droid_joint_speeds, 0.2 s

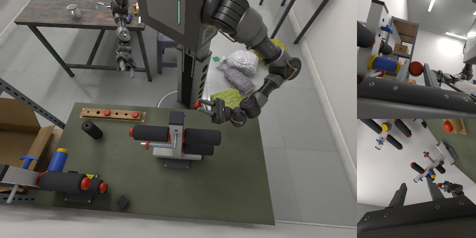R joints -12 44 -44 122 4 18 -36, 339 -106 191, 56 81 15, -38 42 -82, 52. L joints -43 43 8 112 -11 64 -145, 287 329 249, 52 -73 45, -82 -58 1, 36. Torso joints 836. Base. Camera 651 505 884, -35 -29 -89, -64 77 0

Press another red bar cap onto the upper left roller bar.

[0.00, 0.00, 0.00, 0.00, 0.00, 0.00, 0.00, 0.52, 0.33, -0.28, 0.51, -0.71, 0.01, 0.99, 0.70, 0.76, -0.001, 0.000, 0.000, 0.00]
